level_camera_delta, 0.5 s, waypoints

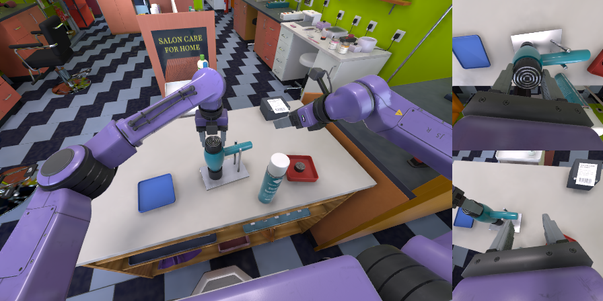R 188 347 417, -40 72 57, 82 0 57, 59. L -44 430 400, -1 100 0, 100 1 6, 56. Base. Head -12 50. Camera 651, 0 77 64, 100 0 0

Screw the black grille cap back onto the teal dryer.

R500500499 L501501499500637499490 B500500500 E500500
